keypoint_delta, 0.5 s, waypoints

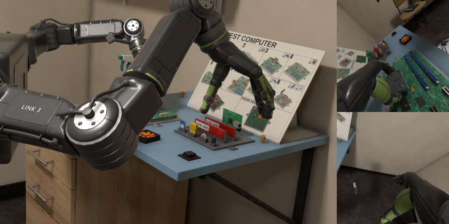R 148 259 927, 0 100 0, 99 0 13, 96, tips 15 -12 123, 21 106 124, 4 106 125, -13 107 122, -28 104 102. L -50 411 1559, -2 100 -1, -60 0 80, 53, tips 15 -13 124, 24 -81 125, 6 -81 125, -10 -42 56, -22 -41 51. Base. Camera 1253, 2 28 96, 100 -7 0

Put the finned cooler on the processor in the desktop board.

R500500500500500500500500500 L499509500509501489492501512t500485498i499509499m500510498r500500500l500500500
